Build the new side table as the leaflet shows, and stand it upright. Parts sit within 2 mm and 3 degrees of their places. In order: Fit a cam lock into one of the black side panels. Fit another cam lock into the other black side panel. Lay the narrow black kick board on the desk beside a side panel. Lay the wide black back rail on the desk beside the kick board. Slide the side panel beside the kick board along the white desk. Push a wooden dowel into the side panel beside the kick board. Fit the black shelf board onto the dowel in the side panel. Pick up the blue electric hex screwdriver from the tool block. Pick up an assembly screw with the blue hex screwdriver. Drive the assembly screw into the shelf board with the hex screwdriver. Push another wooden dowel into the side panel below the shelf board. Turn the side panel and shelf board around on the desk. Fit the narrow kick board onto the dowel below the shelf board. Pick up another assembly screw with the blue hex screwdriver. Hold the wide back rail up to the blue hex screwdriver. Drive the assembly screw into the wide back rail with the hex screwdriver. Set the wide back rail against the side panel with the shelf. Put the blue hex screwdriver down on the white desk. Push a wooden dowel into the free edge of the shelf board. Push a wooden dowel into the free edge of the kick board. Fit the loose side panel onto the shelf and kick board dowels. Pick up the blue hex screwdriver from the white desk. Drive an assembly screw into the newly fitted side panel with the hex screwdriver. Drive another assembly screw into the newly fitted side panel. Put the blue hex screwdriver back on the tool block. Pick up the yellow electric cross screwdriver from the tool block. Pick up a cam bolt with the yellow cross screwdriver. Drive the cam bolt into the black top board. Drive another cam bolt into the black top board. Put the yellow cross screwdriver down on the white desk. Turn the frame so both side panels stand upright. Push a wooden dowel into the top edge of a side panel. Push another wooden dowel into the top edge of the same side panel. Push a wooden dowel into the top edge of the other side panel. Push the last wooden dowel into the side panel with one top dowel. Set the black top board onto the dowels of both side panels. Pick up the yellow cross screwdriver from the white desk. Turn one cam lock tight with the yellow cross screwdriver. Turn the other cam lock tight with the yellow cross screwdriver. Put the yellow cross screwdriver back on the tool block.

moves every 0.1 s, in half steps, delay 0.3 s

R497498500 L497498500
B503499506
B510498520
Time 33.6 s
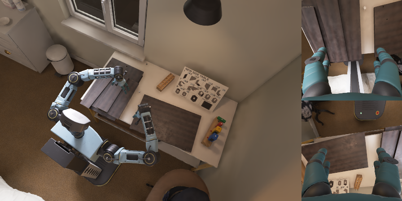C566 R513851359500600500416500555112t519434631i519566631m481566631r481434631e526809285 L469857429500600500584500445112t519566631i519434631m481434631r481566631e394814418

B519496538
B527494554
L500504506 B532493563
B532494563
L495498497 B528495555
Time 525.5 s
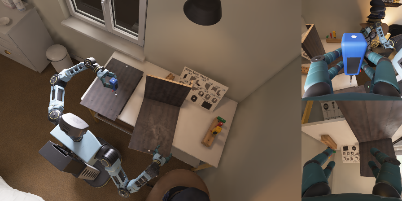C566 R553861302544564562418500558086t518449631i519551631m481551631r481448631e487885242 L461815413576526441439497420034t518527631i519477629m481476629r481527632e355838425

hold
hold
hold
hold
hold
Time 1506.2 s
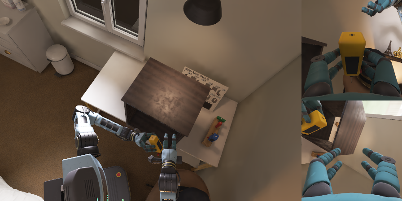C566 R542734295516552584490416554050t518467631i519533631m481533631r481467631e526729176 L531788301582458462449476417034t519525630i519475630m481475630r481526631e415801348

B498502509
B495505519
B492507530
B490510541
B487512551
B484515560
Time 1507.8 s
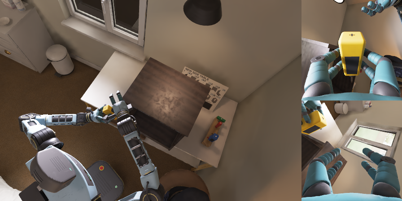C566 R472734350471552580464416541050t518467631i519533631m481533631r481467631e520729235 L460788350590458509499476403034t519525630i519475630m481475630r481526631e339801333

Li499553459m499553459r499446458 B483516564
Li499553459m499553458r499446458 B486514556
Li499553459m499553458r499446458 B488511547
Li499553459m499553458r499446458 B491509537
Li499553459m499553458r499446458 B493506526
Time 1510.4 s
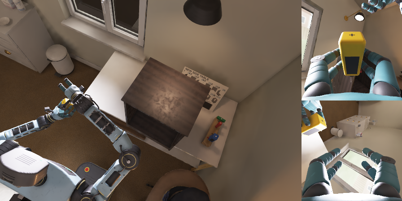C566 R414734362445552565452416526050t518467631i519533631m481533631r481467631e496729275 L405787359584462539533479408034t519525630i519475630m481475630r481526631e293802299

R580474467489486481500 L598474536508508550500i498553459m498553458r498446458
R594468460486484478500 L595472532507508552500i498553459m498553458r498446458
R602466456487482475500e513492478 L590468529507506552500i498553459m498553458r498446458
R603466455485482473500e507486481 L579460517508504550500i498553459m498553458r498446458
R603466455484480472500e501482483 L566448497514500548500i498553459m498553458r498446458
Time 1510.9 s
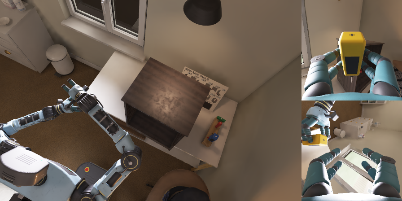C566 R421732360445558561446420527050t518467631i519533631m481533631r481467631e498730273 L424784367593487533533493406034t519525630i519475630m481475630r481526631e303802318

R603464455484482472500e494480490 L550434479519494544500i498553459m498553458r498446458
R603466455484480472500e489478493 L534420463523488543500i498553459m498553458r498446458
R596468459485482473500 L525410453526484541500i498553459m498553458r498446458
R584476463485482473500 L519406448526484541500i498553459m498553458r498446458
R565492474486486478500 L518408446526484538500i498553459m498553458r498446458
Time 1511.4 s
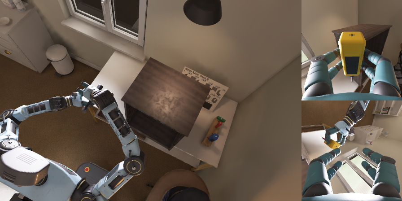C566 R442726352450573548429434526050t518467631i519533631m481533631r481467631e500728269 L440777370593518532531511405034t519525630i519475630m481475630r481526631e318794337

R538514489 L516412447524484538500i498553459m498553458r498446458
R513534503495496491500 L514422452523486533500i498553459m498553458r498446458
R492544509 L511434460517490527500i498553459m498553458r498446458
R485538510 L507452471514492520500i498553459m498553458r498446458
R487524506 L503472482i498553459m498553458r498446458
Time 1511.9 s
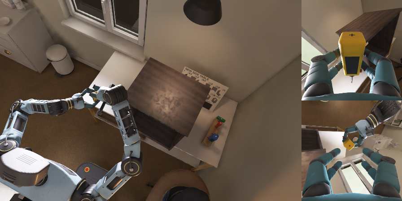C566 R459723346458584535417449522050t518467631i519533631m481533631r481467631e498724269 L444760361581535547534537413034t519525630i519475630m481475630r481526631e337782348

Li498553459m498553458r498446458
Li498553459m498553458r498446458
Li498553459m498553458r498446458
Li498553459m498553458r498446458
R499498496 Li498553459m498553458r498446458
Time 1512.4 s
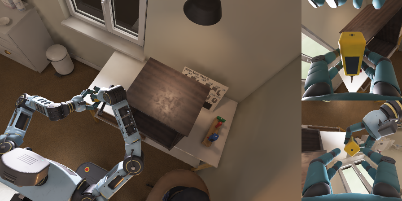C566 R458729348459585534416451522050t518467631i519533631m481533631r481467631e499727270 L446751356572542555533549419034t519525630i519475630m481475630r481526631e348771352

Li498553459m498553458r498446458
L497498497i498553459m498553458r498446458
R496498495 L496498498i498553459m498553458r498446458
Li498553459m498553458r498446458
Li498553459m498553458r498446458
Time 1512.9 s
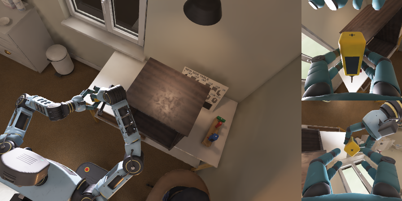C566 R458729348459585534416451522050t518467631i519533631m481533631r481467631e499727270 L446751356573541555533549419034t519525630i519475630m481475630r481526631e348771352

Li498553459m498553458r498446458
R497500497 Li498553459m498553458r498446458
Li498553459m498553458r498446458
Li498553459m498553458r498446458
Li498553459m498553458r498446458
L497498497i498553459m498553458r498446458
Li498553459m498553458r498446458
Li498553459m498553458r498446458
Li498553459m498553458r498446458
R493508501 Li498553459m498553458r498446458
R487520506 Li498553459m498553458r498446458
R481532511e500508506 Li498553459m498553458r498446458
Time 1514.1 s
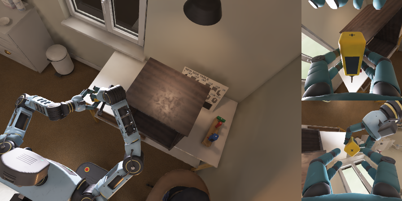C566 R457729348459585534416451522050t518467631i519533631m481533631r481467631e499727270 L446751357573541555533549419034t519525630i519475630m481475630r481526631e348771352

R479536512 Li498553459m498553458r498446458
R481536511 Li498553459m498553458r498446458
R482530507 Li498553459m498553458r498446458
R485526507 Li498553459m498553458r498446458
R487522506500498500500 Li498553459m498553458r498446458
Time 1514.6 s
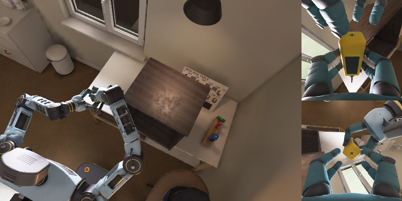C566 R455734350459585534416451522050t518467631i519533631m481533631r481467631e500728270 L446752357573541555533549419034t519525630i519475630m481475630r481526631e348771352

R487522506 Li498553459m498553458r498446458
R488520505 Li498553459m498553458r498446458
R490516503 Li498553459m498553458r498446458
Li498553459m498553458r498446458
Li498553459m498553458r498446458
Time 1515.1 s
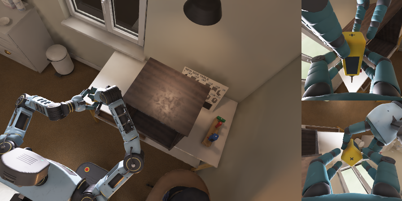C566 R452740352459585534416451521050t518467631i519533631m481533631r481467631e500731272 L446751357573541555533549419034t519525630i519475630m481475630r481526631e348771352

Li498553459m498553458r498446458
Li498553459m498553458r498446458
Li498553459m498553458r498446458
Rt500505500i500495500m500495501r500505500 Li498553459m498553458r498446458
Li498553459m498553458r498446458
Rt500505500i500495500m500495500r500505500 Li498553459m498553458r498446458
Rt500505500i500495500m500495500r500505500 Li498553459m498553458r498446458
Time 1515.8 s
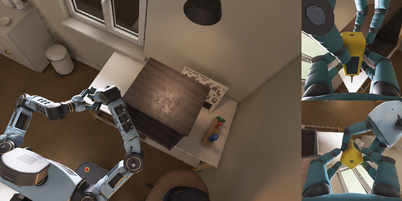C566 R451742353459585534416451521050t518467631i519533631m481533631r481467631e500732272 L446751357573541555533549419034t519525630i519475630m481475630r481526631e348771352

Rt500505500i500495500m500494500r500505500 Li498553459m498553458r498446458
Rt500506500i500495500r500505500 Li498553459m498553458r498446458
Rt500506500i500495500m500495500r500505500 Li497553459m498553458r497446458
Rt500506500i500495500m500495500r500505500 Li497553459m498553458r497446458
Rt500501500i500495500m500495500r500505500 Li497553459m498553458r497446458
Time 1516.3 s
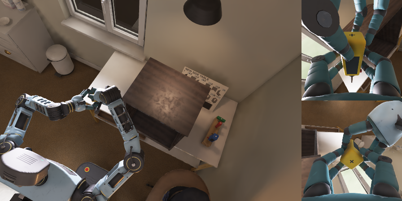C566 R451742353459585534416451521033t518475631i519525631m481524631r481475631e500732272 L446751357573541555533549419034t519525630i519475630m481475630r481526631e348771352

Ri500500499m500499500r500505500 Li497553459m498553458r497446458
Rt500506498i500494498m500493498r500506498 Li497553459m498553457r497446458
Rt500523490i500470486m500470485r500529486 Li497553459m498553457r497446458
Rt500532483i500456473m500456471r500542472 Li497553459m498553458r497446458
Rm500458472 Li497553459m498553458r497446458
Rt500530483i500457471m500457470r500541471 Li497553459m498553457r497446458
Rt499533480i500454465m500454464r500545465 Li497553459m497553457r497446458
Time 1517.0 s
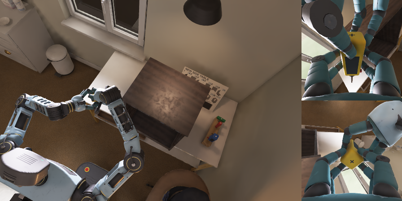C566 R451742353459585534416451521022t518481631i519520630m481519631r481482631e500732272 L446751357573541555533549419034t519525630i519475630m481475630r481526631e348771352

Rt499536477i500451459m500452458r500548459 Li497553459m497553457r497446458
Rt499537476i500450456m500451455r500549456 Li497553459m497553457r497446458
Li497553459m497553457r497446458
Li497553459m497553457r497446458
L499500498t500465482i498549468m498548466r498450467
Lt500484495i498524491m498524491r498475491
Lt500501500i500499500m500499500r500501500
Lt500503500i500497500m500497500r500503500
Lt500504500i500496500m500496500r500504500
Rt499535477i500451457m500451457r500548458 Lt500511500i500488500m500488500r500511499
Rt499531482i500455465m500456465r500543466 Lt500513501m500489501r500512500
Rt499527486i501460473m501460473r501539474 Lt500508501r500508500
Ri501459473m501460473r501539474 Lt500502500r500503500
